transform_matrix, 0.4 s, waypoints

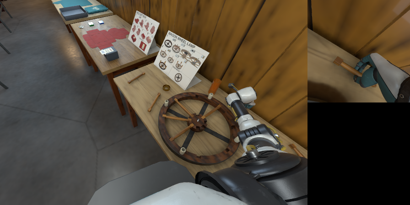R 346 -739 817, 0 0 -100, 15 -99 0, 14, tips 15 33 124, 24 61 125, 6 61 125, -10 40 63, -21 39 57. Base. Camera 67 -32 1503, 58 -21 -78, -34 -94 0
matrix: 0.988 0.152 -0.002 0.346 0.152 -0.988 0.004 -0.739 -0.001 -0.005 -1.000 0.817; gripper: 0.014; thumb: 0.015 0.033 0.124; index: 0.024 0.061 0.125; middle: 0.006 0.061 0.125; ring: -0.010 0.040 0.063; little: -0.021 0.039 0.057
base: 0.000 0.000 0.000

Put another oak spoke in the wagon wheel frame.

matrix: 0.986 0.168 -0.001 0.344 0.168 -0.986 0.000 -0.699 -0.001 -0.001 -1.000 0.862; gripper: 0.000; thumb: 0.016 0.042 0.122; index: 0.023 0.057 0.123; middle: 0.006 0.057 0.123; ring: -0.010 0.040 0.058; little: -0.021 0.040 0.053
